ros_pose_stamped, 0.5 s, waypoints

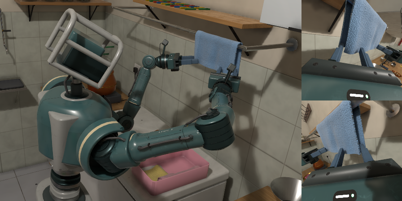R 613 -99 577, 76 63 18, 64 -77 1, 49. L 612 98 571, 75 -64 18, -65 -76 1, 49. Base. Camera -292 -929 927, 51 77 -39, 85 -53 8
right_pose: {position: {x: 0.6131, y: -0.0989, z: 0.5770}, orientation: {x: -0.599, y: -0.220, z: -0.725, w: 0.258}}
right_gripper: {position: 0.0488}
left_pose: {position: {x: 0.6124, y: 0.0979, z: 0.5707}, orientation: {x: 0.603, y: -0.219, z: 0.719, w: 0.266}}
left_gripper: {position: 0.0489}
base: {forward: 0.0000, left: 0.0000, turn_left: 0.000}

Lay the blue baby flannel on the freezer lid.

right_pose: {position: {x: 0.6129, y: -0.0990, z: 0.5768}, orientation: {x: -0.599, y: -0.220, z: -0.725, w: 0.258}}
left_pose: {position: {x: 0.6151, y: 0.0992, z: 0.5705}, orientation: {x: 0.604, y: -0.217, z: 0.720, w: 0.266}}
base: {forward: 0.0000, left: 0.0001, turn_left: 0.000}
